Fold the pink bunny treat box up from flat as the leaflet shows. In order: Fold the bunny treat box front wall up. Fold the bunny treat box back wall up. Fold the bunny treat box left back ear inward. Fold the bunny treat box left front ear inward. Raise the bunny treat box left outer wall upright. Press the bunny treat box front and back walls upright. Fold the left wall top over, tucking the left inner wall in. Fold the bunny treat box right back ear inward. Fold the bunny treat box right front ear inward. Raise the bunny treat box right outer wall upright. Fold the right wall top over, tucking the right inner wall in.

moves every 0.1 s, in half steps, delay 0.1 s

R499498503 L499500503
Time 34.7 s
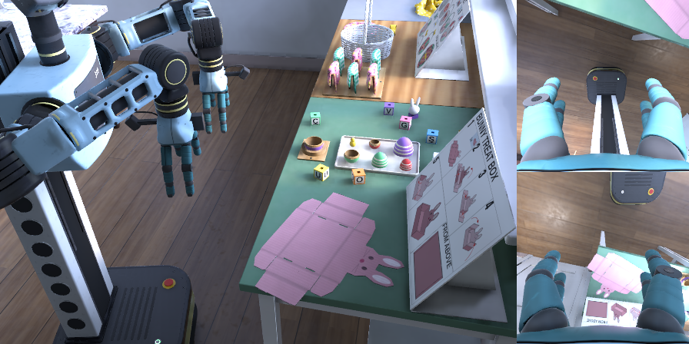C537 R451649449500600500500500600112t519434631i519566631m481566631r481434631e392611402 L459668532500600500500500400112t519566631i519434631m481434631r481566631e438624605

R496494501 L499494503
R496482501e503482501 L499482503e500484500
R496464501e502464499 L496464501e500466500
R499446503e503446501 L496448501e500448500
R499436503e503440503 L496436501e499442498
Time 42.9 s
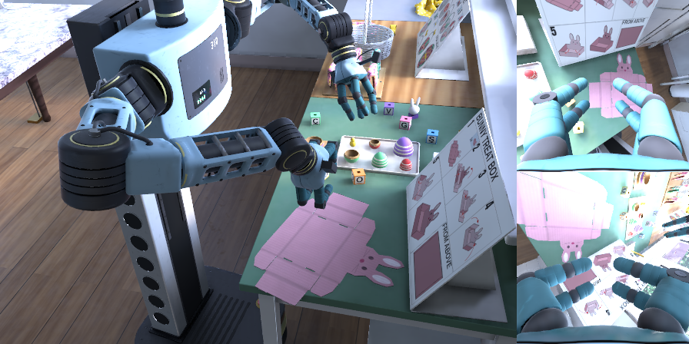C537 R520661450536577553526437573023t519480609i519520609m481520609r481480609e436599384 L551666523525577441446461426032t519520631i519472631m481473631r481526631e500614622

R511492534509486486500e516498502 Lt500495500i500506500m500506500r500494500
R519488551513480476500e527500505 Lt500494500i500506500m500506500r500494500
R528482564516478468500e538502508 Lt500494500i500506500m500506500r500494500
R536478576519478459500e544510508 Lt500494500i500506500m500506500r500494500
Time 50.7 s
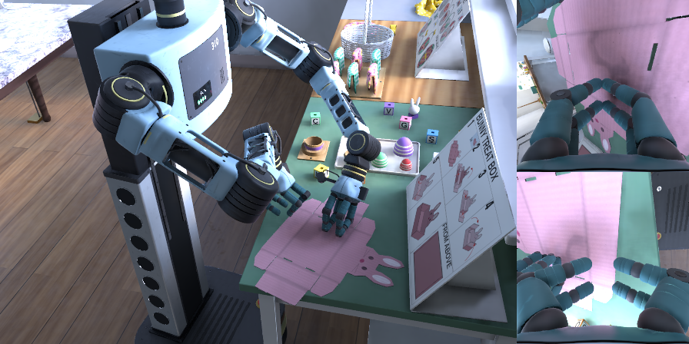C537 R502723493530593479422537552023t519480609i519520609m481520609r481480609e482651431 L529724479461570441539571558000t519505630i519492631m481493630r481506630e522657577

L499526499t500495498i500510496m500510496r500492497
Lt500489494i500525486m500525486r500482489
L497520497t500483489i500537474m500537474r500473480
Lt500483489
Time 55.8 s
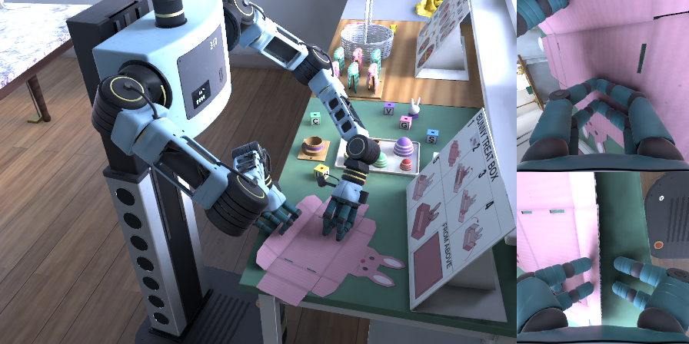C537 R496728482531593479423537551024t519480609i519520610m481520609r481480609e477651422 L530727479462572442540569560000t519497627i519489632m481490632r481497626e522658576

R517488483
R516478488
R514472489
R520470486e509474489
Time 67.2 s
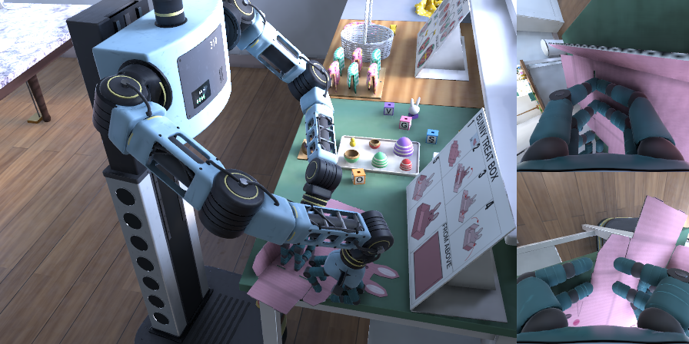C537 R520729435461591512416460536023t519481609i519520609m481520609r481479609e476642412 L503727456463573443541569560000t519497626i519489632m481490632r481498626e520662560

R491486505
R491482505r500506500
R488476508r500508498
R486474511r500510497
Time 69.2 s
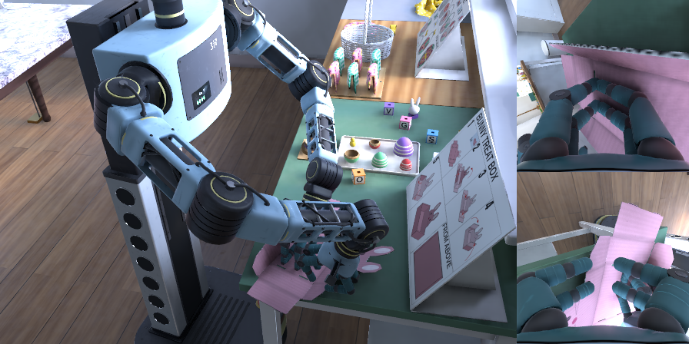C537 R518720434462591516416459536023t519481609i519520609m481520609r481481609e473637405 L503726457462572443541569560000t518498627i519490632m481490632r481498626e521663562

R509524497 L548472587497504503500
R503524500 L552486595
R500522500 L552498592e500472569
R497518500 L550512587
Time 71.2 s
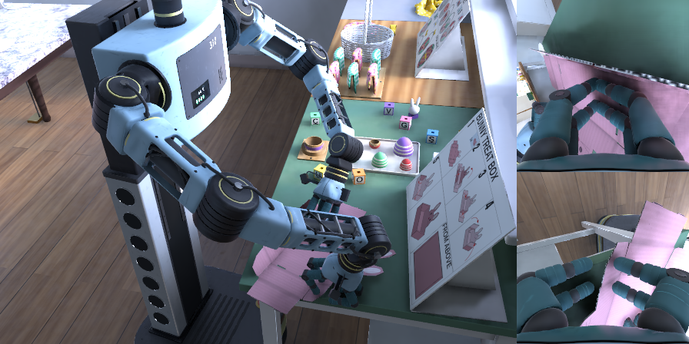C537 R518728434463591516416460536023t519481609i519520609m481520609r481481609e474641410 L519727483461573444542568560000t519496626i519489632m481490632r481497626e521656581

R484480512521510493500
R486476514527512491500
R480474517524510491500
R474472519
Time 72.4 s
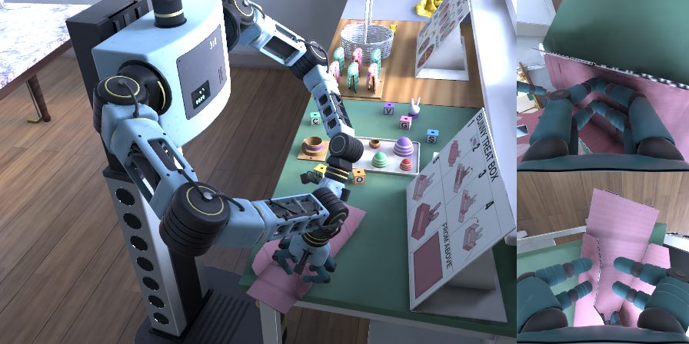C537 R505722443476596511411473538023t519481609i519520609m481520609r481478610e463635397 L519727483461573444542568560000t519496626i519489632m481489632r481496626e521656581

R483518514r500505498
R487512510 Lt500486491i500539473r500477482
R499502501
R510488493503498503500
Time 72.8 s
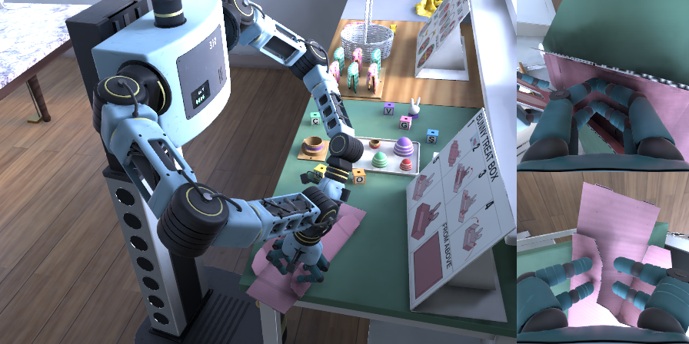C537 R502724445478597509411476539023t519481609i519520609m481520609r481480608e463635396 L519727483461573444542568560000t519496626i519489632m481489632r481496626e521656581

R524480485507500507500
R533478480514502512500r500502500
R530478482514508512500
R516478490506518503500r500500501
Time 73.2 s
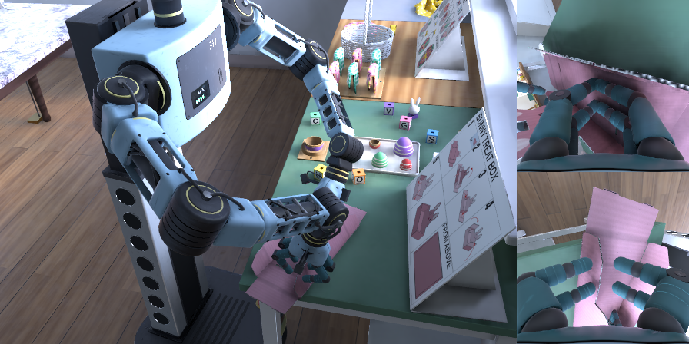C537 R506721442473595514412470538023t519481609i519520609m481520609r481483608e464635396 L519727483461573444542568560000t519496626i519489632m481489632r481496626e521656581

R503476500493526496500
R496476507487528493500
R496480507487524493500r500499501
R498488504493516496500r500499500
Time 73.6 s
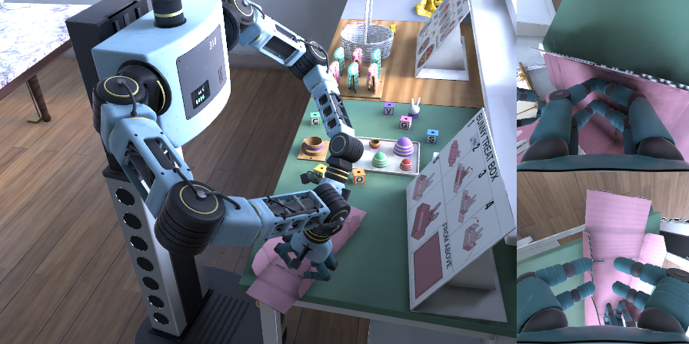C537 R507716442477596515418473551023t519481609i519520609m481520609r481482609e462633395 L519727483461573444542568560000t519496626i519489632m481489632r481496626e521656581

R499494501497508497500
Rr500499500
R500500500r500499500
hold
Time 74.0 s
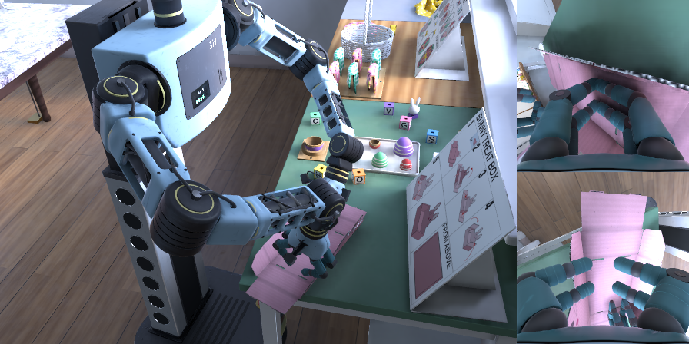C537 R506715442480597514421476556023t519481609i519520609m481520609r481481609e461632394 L519727483461573444542568560000t519496626i519489632m481489632r481496626e521656581

hold
hold
hold
R501502501
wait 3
R481494535490502487500 L497498500491500505500t500490494i500534478m500535477r500482487
R466492566482502476500 L497480500490500507500t500511503i500512493m500512492r500505500
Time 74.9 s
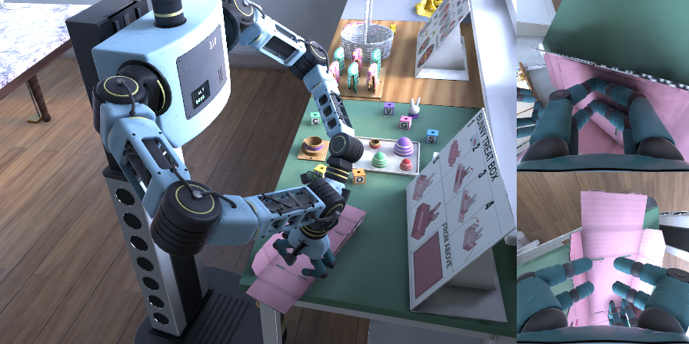C537 R507715443480597514421475556023t519481609i519520609m481520609r481481609e461632394 L519727483461573444542568560000t519496626i519489632m481489632r481496626e521656581

R484508585477502470500e529504519 L497460500487500510500t500532506i500481499m500481499r500532506
R509534579478502471500e551520542 L497444503488500508500t500542504i500470499m500469499r500539505
R520568556486502480500e548534548 L500440506490502507500r500535504
R513588529e527544540 L506442506491502505500t500521499r500524500
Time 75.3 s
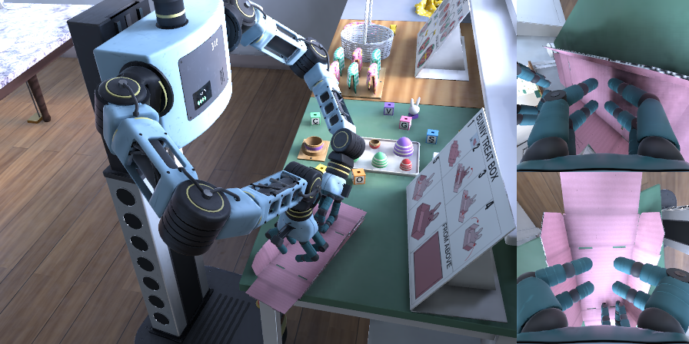C537 R505717454495600503419494558023t519481609i519520609m481520609r481480609e465633396 L519722483458569440539573556026t519522632i519479631m481479632r481518631e521656584

R503580509 L513446507491502505500
R497554500 L520450512491500505500t500503500i500496500
R499534499 L529456516491500505500
R499524499 L533462521493500507500t500499500r500501500
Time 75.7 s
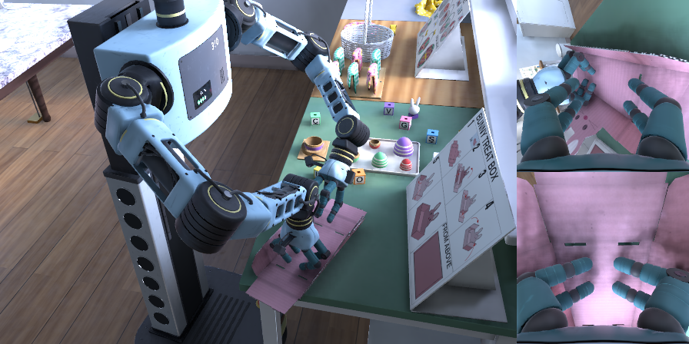C537 R506730458499600500419499559023t519481609i519520609m481520609r481480609e468640402 L521712484456564437538576552066t519542631i519460631m481459631r481540631e521652588

R499524499 L541468522493502507500
Rt500499501i500500501 L546474522491502505500
L550480521491502505500
Rt500499502r500499502 L552484517493500507500
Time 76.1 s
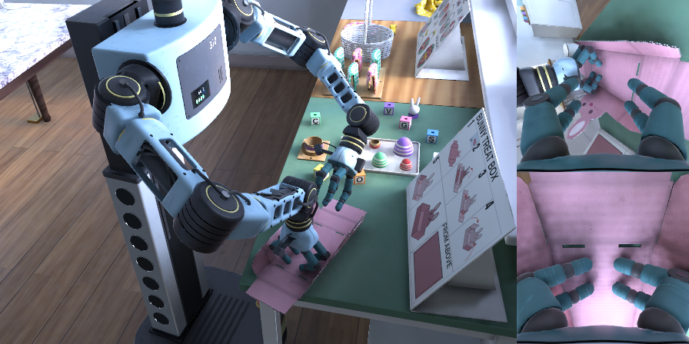C537 R507731458500600500419500559023t519481608i519520608m481520608r481481608e468640402 L527706488454560435535580549066t519541631i519459631m481459631r481541631e521650590

Rt500500501i500499501m500499501r500501501 L553490513494500506500e509496489
Rt500502500i500497499m500497499r500503499 L555498506494500506500e513500479
Ri500496499m500496499r500504499 L555506497493500504500
Rt500502500 L553516488493500504500
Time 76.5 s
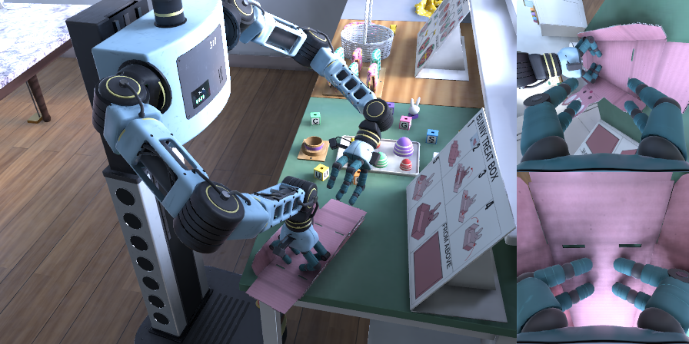C537 R507731458500600500419500559022t519481607i519519607m481519607r481481607e468640402 L536703491451555432532583545066t519541631i519459631m481459631r481541631e522650588

L547526483493500504500
Rt500500501i500499501m500499501r500500501 L540534481493500504500
Rt500499502i500501502m500501502 L527540482493500504500
Rm500502502r500498502 L517542483496500504500
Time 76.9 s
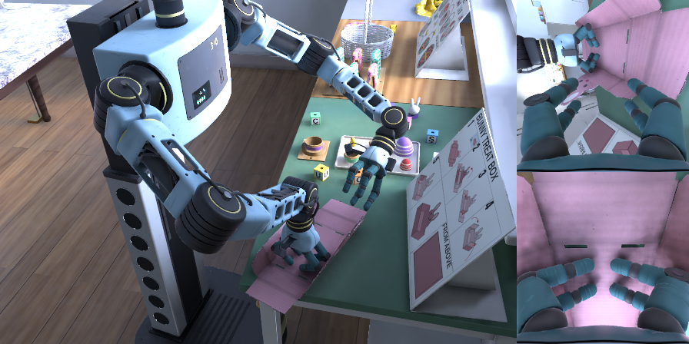C537 R507731457500600499419501559016t519483607i519516606m481516606r481484606e468640402 L545707489449550430530586540066t519541631i519459631m481459631r481541631e524653580

Rt500498502i500502502 L509534489497500503500
Rr500497502 L504522493
Ri500503502m500503502
hold
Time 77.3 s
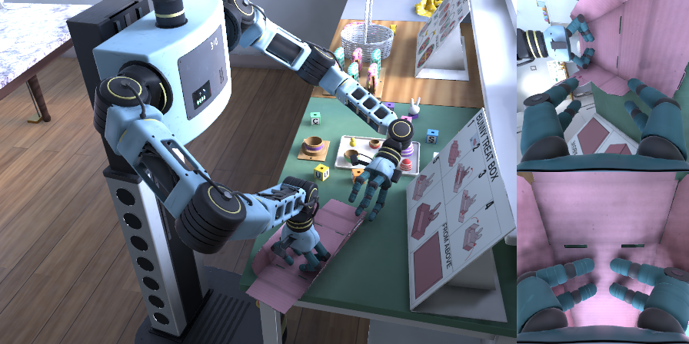C537 R507731457500600499419501559016t519483607i519516606m481516606r481484606e468640402 L548713487448547429528588538066t519541631i519459631m481459631r481541631e524656572

hold
Rt500498502
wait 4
L501500499
hold
hold
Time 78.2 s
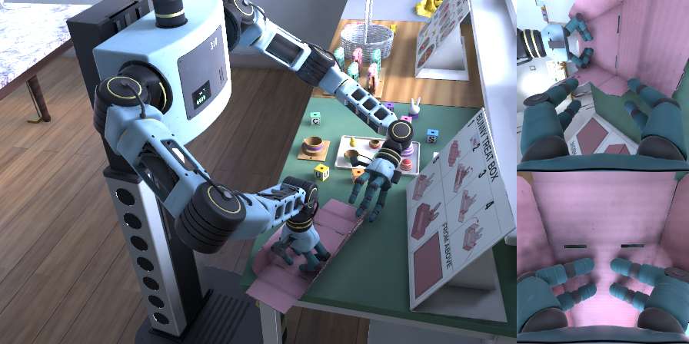C537 R507731457500600499419501559017t519483607i519516606m481516606r481484606e468640403 L548714487448547429528588538066t519541631i519459631m481459631r481541631e524656572

hold
L474508473
L450514454
Rm500503503 L439514467
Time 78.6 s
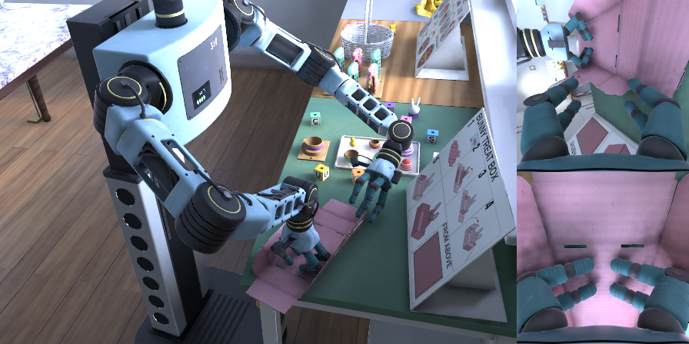C537 R507731457500600499419501559017t519483607i519516606m481516606r481484606e468640402 L547714485448547429528588538066t519541631i519459631m481459631r481541631e524657572

L445506500e486504535
L450496517e488496548
L449492516e488494545
L448490500e491498531
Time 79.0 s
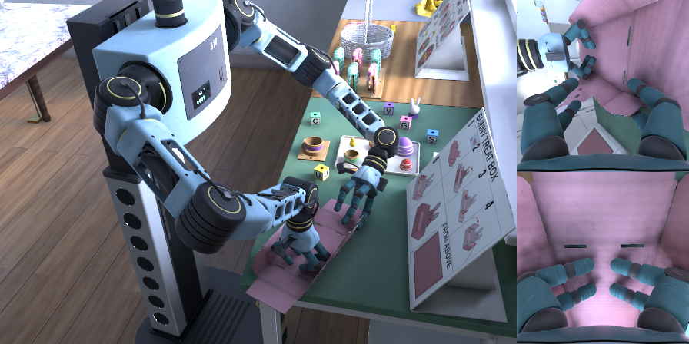C537 R507731457500600499419501559017t519483607i519516606m481516606r481484606e468640403 L537715482449548429528588539066t519541631i519459631m481459631r481541631e522658576

L449490485
L458494471
L470498463
L483504459
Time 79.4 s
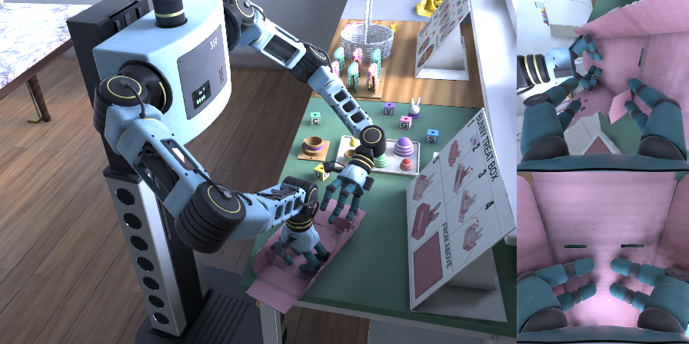C537 R507731457500600499419501559017t519483607i519516606m481516606r481484606e468640403 L529714481448548429528588539066t519541631i519459631m481459631r481542631e520658580

L491506459
L498508466r500499500
L502506476
L505506485
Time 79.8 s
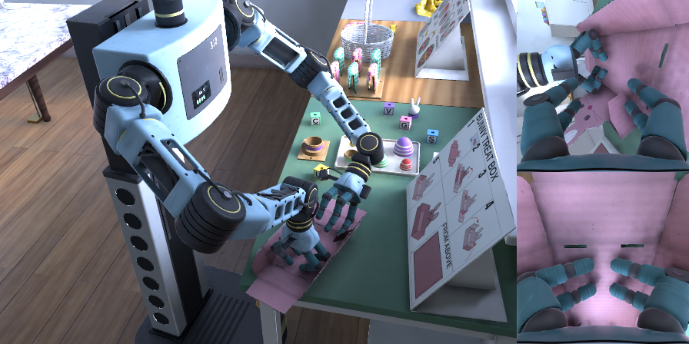C537 R507731457500600499419501559017t519483607i519516606m481516606r481484606e468640403 L527715474448547429528588538066t519541631i519459631m481459631r481542631e520660575

L503502494r500499501
L498496513
L495490532
L503490547
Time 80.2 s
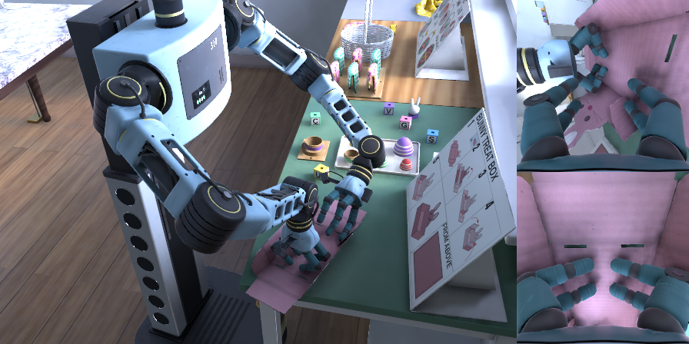C537 R507731457500600499419501559017t519483607i519516606m481516606r481484606e468640403 L527715473448548429528588538066t519541631i519459631m481459631r481541631e520660573

L516492557
L524498577r500501499e496482548
L525504595e492478561
L513506606e486476569
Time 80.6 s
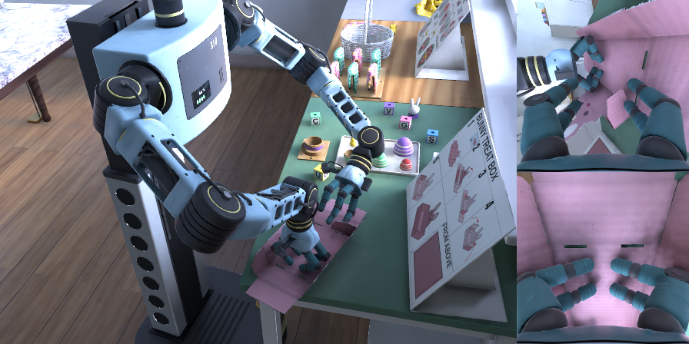C537 R507731457500600499419501559017t519483607i519516606m481516606r481484606e468640403 L529714483448548429528588539066t519541631i519459631m481459631r481541632e519658581

L498506605e479476570
L478508587e474478563
L462510564e475482552
L453508534
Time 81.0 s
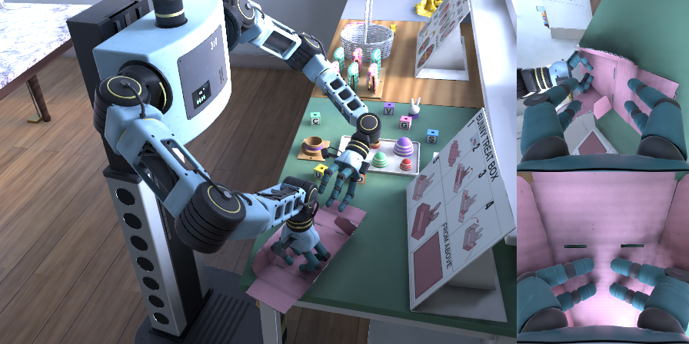C537 R507731457500600499419501559017t519483607i519516606m481516606r481484606e468640402 L529715500449548429528588538066t519541631i519459631m481459631r481541631e516654593

L449504507
L451500472
L457500447
L487500443
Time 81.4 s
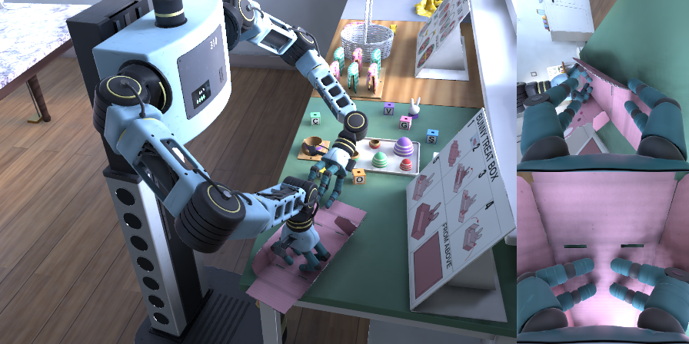C537 R507731457500600499419501559017t519483607i519516606m481516606r481484606e468640403 L521716503449548429528588538066t519541631i519459631m481459631r481541631e513653598

L517498451
L531494457
L528488454
L514488451
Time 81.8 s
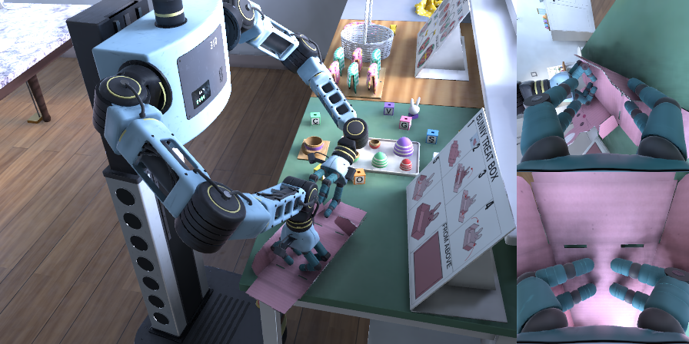C537 R507731457500600499419501559017t519483607i519516606m481516606r481484606e468640403 L521716494448547429528588538066t519541631i519459631m481459631r481541631e515656592

L498488449e515506469
L483494453t499500501e510506476
L473498460e505506482
L465504469
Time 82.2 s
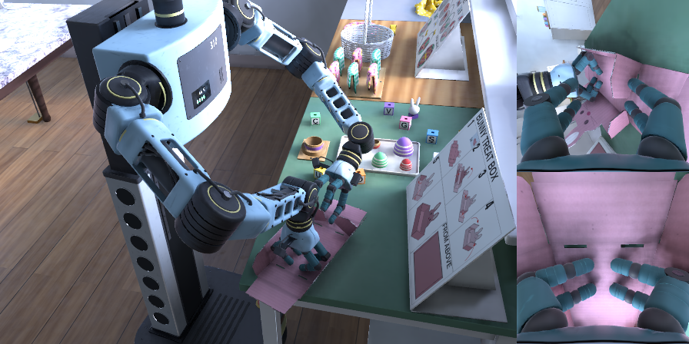C537 R507731457500600499419501559017t519483607i519516606m481516606r481484606e468640403 L522714486448548429528588538066t519542631i519459631m481459631r481541631e517658586

L464508479t500499500
L468510489
L475508497
L484506501
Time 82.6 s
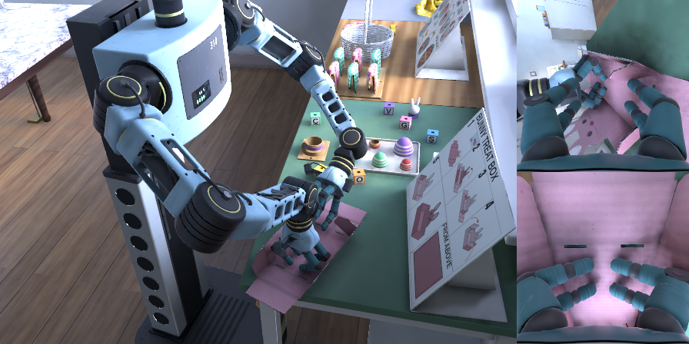C537 R507731457500600499419501559017t519483607i519516606m481516606r481484606e468640403 L517715481448548429528588538066t518541631i519459631m481459631r481541631e517659585

L494504503
L511500517
L529498533
L543498550
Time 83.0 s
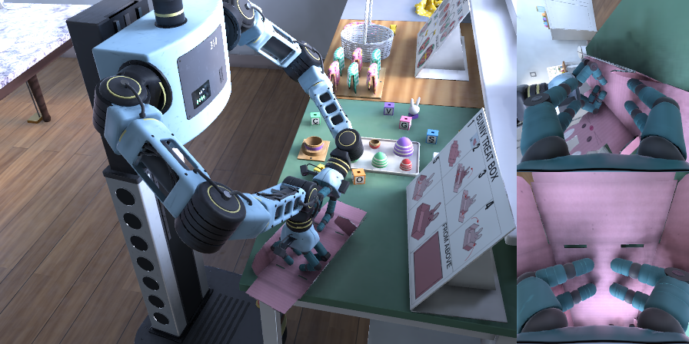C537 R507731457500600499419501559017t519483607i519516606m481516606r481484606e468640403 L515715482448548429528588538065t518541631i519459631m481459631r481541631e516659586

L550498558
L562496559501500499500
L574492554504500496500e515476510
L584492550506500494500
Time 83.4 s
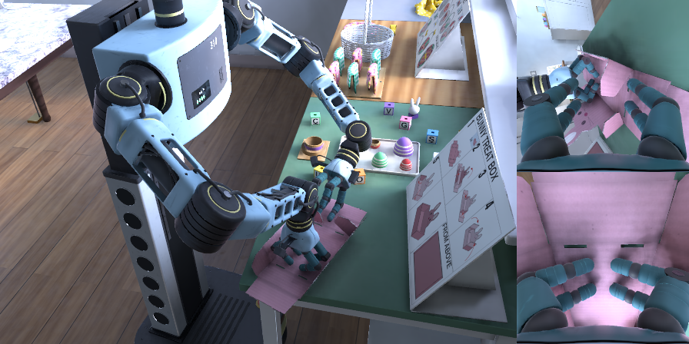C537 R507731457500600499419501559017t519483607i519516606m481516606r481484606e468640403 L523715492448548429528588538065t518541631i519459631m481459631r481541631e516657590

L585492549509500495500
L582500549509500495500
L575506547509500495500
L552514531
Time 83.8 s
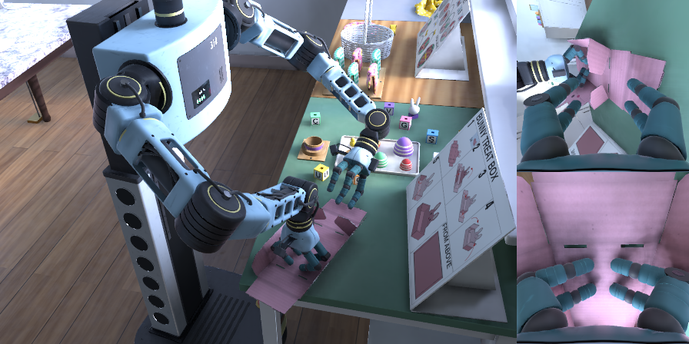C537 R507731457500600499419501559017t519483607i519516606m481516606r481484606e468640403 L538714501450552431531585542065t518541631i519459631m481459631r481541631e519653590

L524518513
L506516500
hold
hold
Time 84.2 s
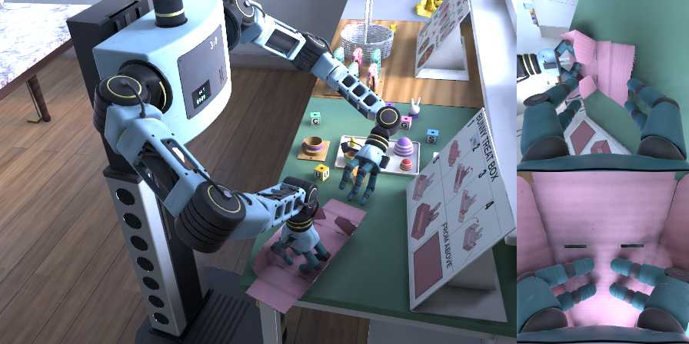C537 R507731457500600499419501559017t519483607i519516606m481516606r481484606e468640403 L545716505451554432532584544065t518541631i519459631m481459631r481541631e520653588

hold
hold
L496504498
L494506497
L493506496
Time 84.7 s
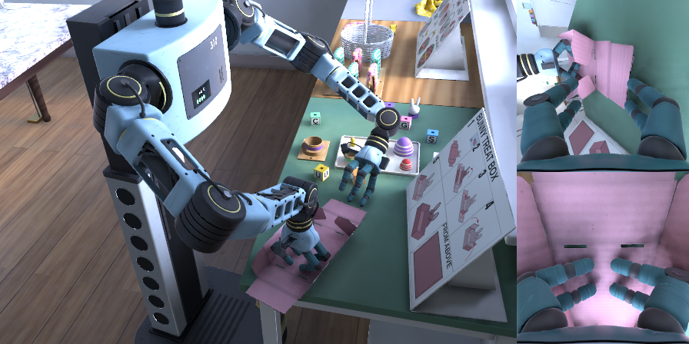C537 R507731457500600499419501559017t519483607i519516606m481516606r481484606e468640403 L544717505451555432532584544065t518541631i519459631m481459631r481541631e520653588

L493504493
L493502490
L492500488
L490500487t500501500
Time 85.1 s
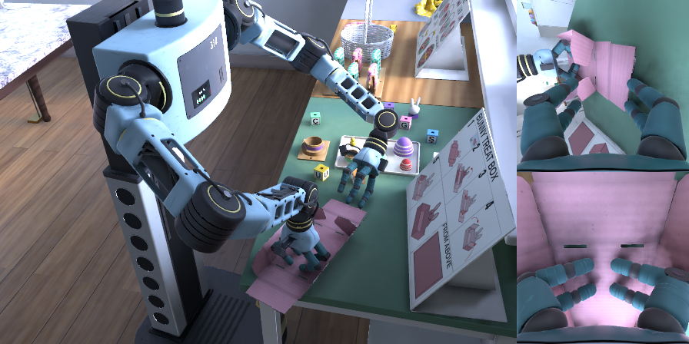C537 R507731457500600499419501559017t519483607i519516606m481516606r481484606e468640403 L543718503451555432532584544065t518540631i519459631m481459631r481541631e520654587

L492500488
L490498490r500499501
L492498491
L492496491
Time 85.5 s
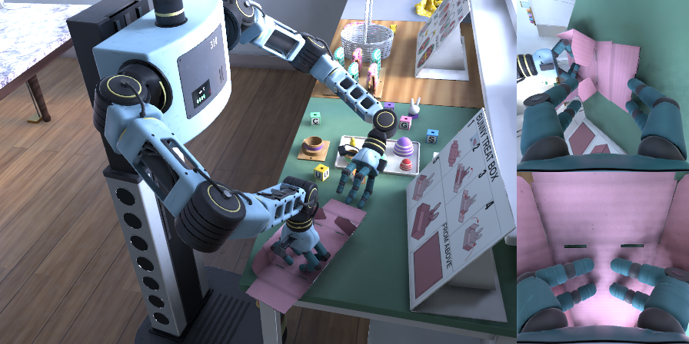C537 R507731457500600499419501559017t519483607i519516606m481516606r481484606e468640403 L543717502452555432533583545066t518542631i519459631m481459631r481543630e520654587

L492492491r500496501
L490488490i500502500m500501500r500496501
L492482488t500495500i500507500m500507500r500490501
L490478487t500494499i500510499m500510499r500486500
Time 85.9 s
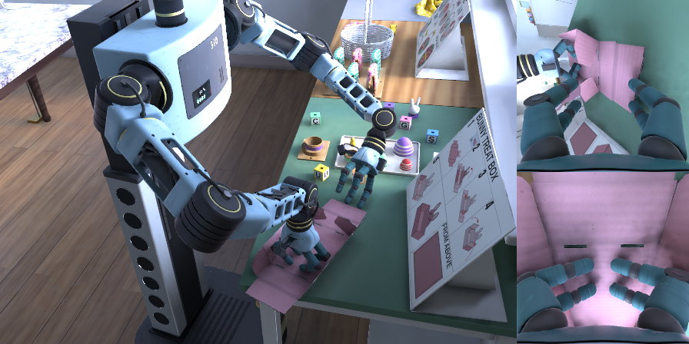C537 R507731457500600499419501559017t519483607i519516606m481516606r481484606e468640402 L542716502452556433533583545066t518542631i519460631m481459631r481549631e520653588

L489474486
L485474481t500502500i500495500m500495500r500491500e506490506
L482474478r500489500
L478478474r500487501
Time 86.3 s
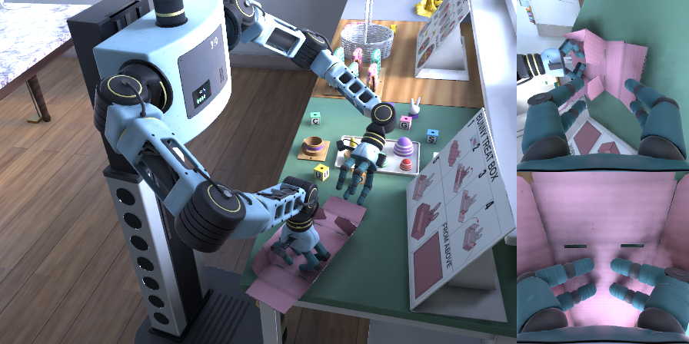C537 R507731457500600499419501559017t519483607i519516606m481516606r481484606e468640402 L541712501452556433533583546057t518538631i519465631m481465631r481550630e520652590

L477480470r500483501
L475486468r500480502
L479490473r500477502
L497496497490502510500r500477502
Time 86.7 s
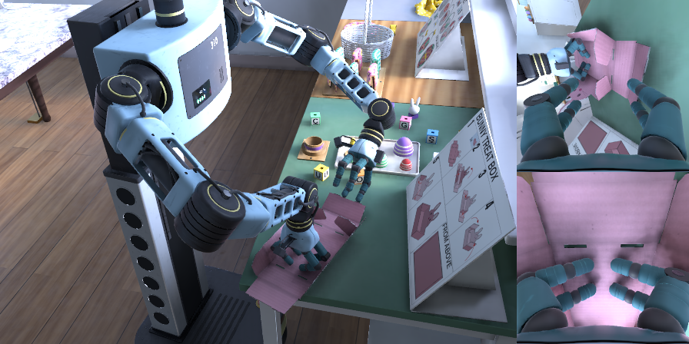C537 R507731457500600499419501559017t519483607i519516606m481516606r481484606e468640402 L540708498453558433534582547065t518541631i519459631m481459631r481546629e521650591

L523504527484502512500r500488501
L540518545481502515500t500503500r500503501
L541532543480500514500t500502500r500510500
L529544525484500512500t500501500r500511500
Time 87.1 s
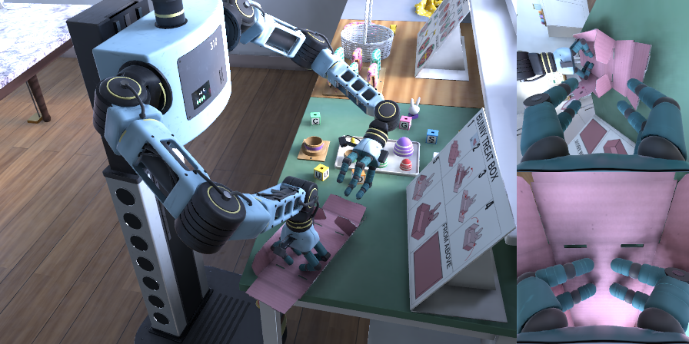C537 R507731457500600499419501559018t519483607i519516606m481516606r481483606e468640402 L543709502449549429529587539065t518541631i519459631m481459631r481531631e521651590

L520546509488500508500
L510536499r500504500
L506522497497500503500
L501510499
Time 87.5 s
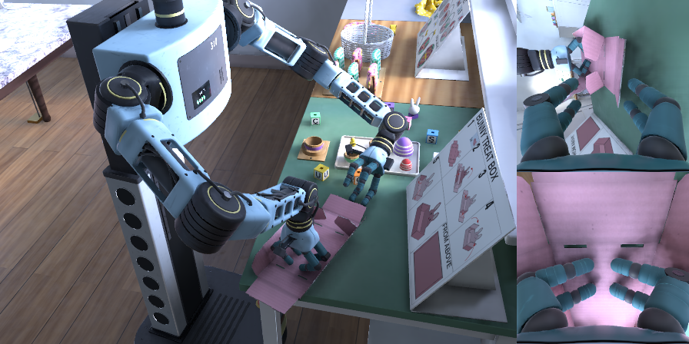C537 R507731457500600499419501559018t519483607i519517606m481516606r481483606e468640402 L547716504446541426524591533066t518541631i519459631m481459631r481540631e520656583

hold
hold
hold
L486500480
L471500458
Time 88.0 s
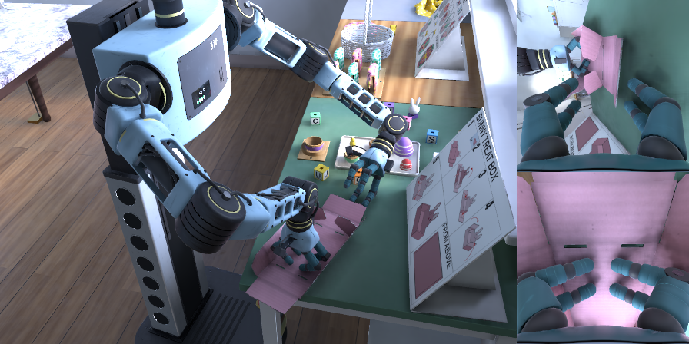C537 R507731457500600499419501559018t519483607i519516606m481516606r481483606e468640402 L547717504446541426524591533066t518541631i519459631m481459631r481541631e521657582

L459500440e497506491
L455500435
L459498442
L466498455
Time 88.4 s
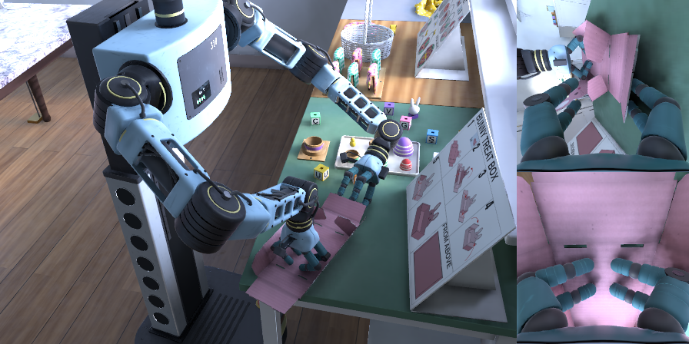C537 R507731457500600499419501559018t519483607i519516606m481516606r481483606e468640402 L541717495446541426524591533066t518541631i519459631m481459631r481541631e520658580

L477496470
L485494481499500499500t500499500r500499500
L490484487
L492476488
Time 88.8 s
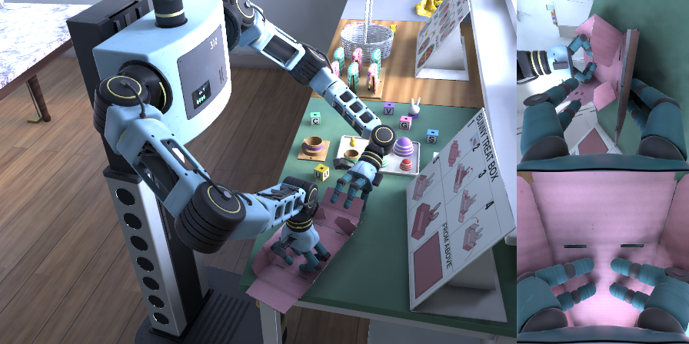C537 R507731457500600499419501559018t519483607i519517606m481516606r481483606e468640402 L536716489446541426524591533067t518542631i519459631m481459631r481542631e519659580

L488468484r500498500
L483468480t501498500
L482472476
L481478474
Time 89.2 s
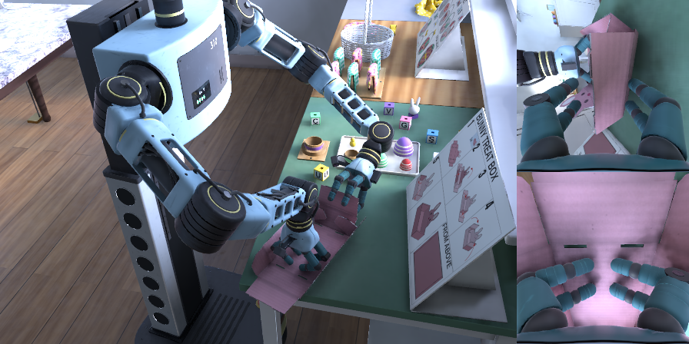C537 R507731457500600499419501559018t519483607i519517606m481516606r481483606e468640402 L534711487447541426525591533066t518542631i519459631m481459631r481542631e519658581

L482484476r500497500
L486492483
L501504501t499498500
R496514501 L519512526e504494504
